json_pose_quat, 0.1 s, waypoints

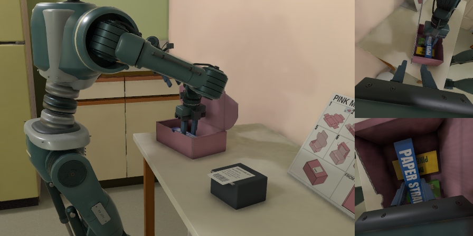R 437 -38 828, -1 11 -99, 100 5 0, 35. L 499 173 988, 11 -70 -70, -99 -5 -10, 36. Base. Camera -373 -1259 1320, 51 82 -28, 85 -53 1
{"right": {"position": [0.437, -0.038, 0.828], "rotation": [0.042, -0.687, -0.724, -0.039], "gripper": 0.035}, "left": {"position": [0.499, 0.173, 0.988], "rotation": [0.229, 0.655, -0.649, 0.311], "gripper": 0.036}, "base": [0.000, 0.000, 0.000]}

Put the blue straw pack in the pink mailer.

{"right": {"position": [0.437, -0.038, 0.815], "rotation": [0.037, -0.691, -0.721, -0.041], "gripper": 0.034}, "left": {"rotation": [0.228, 0.657, -0.648, 0.312]}}
